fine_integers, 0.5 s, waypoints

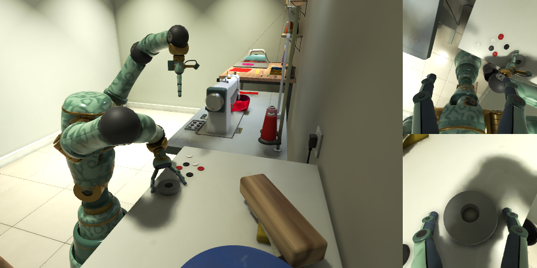R 320 -242 945, 26 -72 -64, -94 -34 0, 83, tips 0 -49 96, 0 48 97. L 358 -16 1174, 0 0 -100, 0 -100 0, 83, tips 0 50 96, 0 -49 97. Camera 375 -832 1365, 6 92 -40, 100 -7 0
32020,-24219,94528,20308,-14209,9475,8320,0,-4855,9638,0,4800,9678,35803,-1621,117370,-31400,-8,40,8320,0,4966,9636,0,-4933,9671

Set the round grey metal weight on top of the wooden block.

32029,-24223,94535,20202,-14354,9408,5526,0,-3285,9680,0,2988,9731,35859,-1681,117354,-31398,-4,47,8320,0,4966,9636,0,-4933,9671
